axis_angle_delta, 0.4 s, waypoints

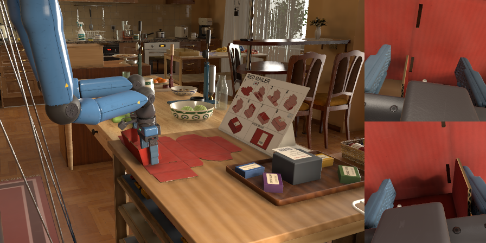R 446 -83 807, 9 2 -100, -8 -100 -3, 94. L 487 93 819, 7 -5 -100, -7 -100 5, 93. Base. Camera -94 -1328 1310, 46 85 -27, 88 -47 1

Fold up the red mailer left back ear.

right position: 0.1 -2.0 0.0; rotation: -0.48 -0.88 -0.01 4.4; gripper: 5.4
left position: 4.6 3.0 2.6; rotation: -0.97 0.22 -0.04 9.9; gripper: 5.9
base: -0.1 0.0 0.0
